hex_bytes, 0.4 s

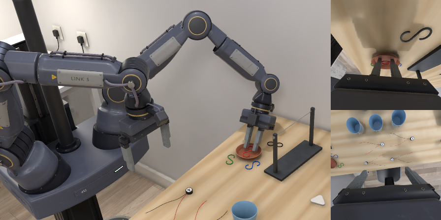R -130 616 846, 0 100 0, -74 0 -68, 110. L 175 865 1162, -35 85 -40, 75 -1 -67, 24. Camera 889, -7 50 86, 99 14 0

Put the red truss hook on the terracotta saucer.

8008008008008008000008048037FD80C7EF7F6A4F
